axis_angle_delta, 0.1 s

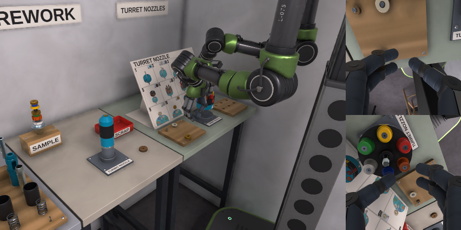R 372 -101 145, -11 10 -99, -78 61 15, 29, tips 0 -19 142, 12 26 147, -12 26 147. L 347 36 92, 0 0 -100, -48 -88 0, 15, tips 0 16 145, 12 -16 146, -12 -16 147. Base. Camera -11 961 602, 39 -80 -46, -88 -47 6

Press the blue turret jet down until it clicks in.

right position: -0.6 -0.1 -1.3; rotation: 0.28 0.96 -0.01 2.2; gripper: 4.9; thumb: 0.0 -2.1 0.7; index: 0.0 0.1 0.0; middle: 0.0 -0.1 0.0
left position: 0.0 0.0 0.0; rotation: 0.45 0.89 -0.02 0.1; gripper: 1.5; thumb: 0.0 0.0 0.0; index: 0.0 0.0 0.0; middle: 0.0 0.1 0.0
base: 0.0 0.0 0.0
